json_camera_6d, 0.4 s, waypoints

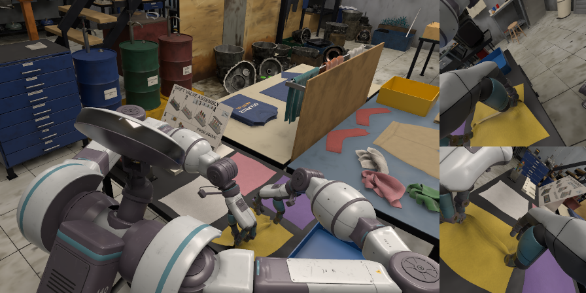R 185 264 1248, -4 84 53, -74 -39 55, 54, tips 21 20 153, 30 95 155, 5 95 155. L 69 327 1141, -5 85 53, -74 -39 55, 0, tips 19 -48 154, 30 -61 154, 3 -60 154. Base. Camera 941, 5 -84 -53
{"right": {"position": [0.185, 0.264, 1.248], "rotation": [-0.671, 0.373, -0.641, -0.740, -0.385, 0.551], "gripper": 0.054, "thumb": [0.021, 0.020, 0.153], "index": [0.030, 0.095, 0.155], "middle": [0.005, 0.095, 0.155]}, "left": {"position": [0.069, 0.327, 1.141], "rotation": [-0.670, 0.362, -0.648, -0.740, -0.389, 0.549], "gripper": 0.000, "thumb": [0.019, -0.048, 0.154], "index": [0.030, -0.061, 0.154], "middle": [0.003, -0.060, 0.154]}, "base": [0.000, 0.000, 0.000]}

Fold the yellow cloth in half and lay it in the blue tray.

{"right": {"position": [0.184, 0.276, 1.255], "rotation": [-0.671, 0.371, -0.642, -0.739, -0.391, 0.548], "gripper": 0.053, "thumb": [0.022, 0.021, 0.154], "index": [0.030, 0.095, 0.155], "middle": [0.006, 0.095, 0.154]}, "left": {"position": [0.068, 0.327, 1.141], "rotation": [-0.670, 0.362, -0.648, -0.740, -0.389, 0.549], "gripper": 0.000, "thumb": [0.026, -0.084, 0.137], "index": [0.028, -0.038, 0.143], "middle": [0.007, -0.049, 0.148]}, "base": [0.000, 0.000, 0.000]}
